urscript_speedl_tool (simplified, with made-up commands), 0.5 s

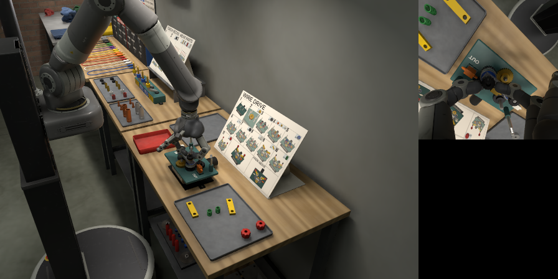R -69 742 1091, 0 100 -1, -90 0 44, 24, tips 0 -25 158, 30 125 157, 0 23 160, -30 124 157. Base. Camera 863, 0 52 85, 100 -1 0

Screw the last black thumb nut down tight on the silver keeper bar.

speedl(in_tool([0.000, 0.000, 0.000, 0.00, 0.00, 0.26]), a=5)
rq_move(246)
set_thumb([0.000, 0.006, -0.002])
set_index([0.000, 0.000, -0.002])
set_middle([0.000, -0.009, -0.002])
set_ring([0.000, 0.001, 0.001])
set_base([0.000, 0.000, 0.000])
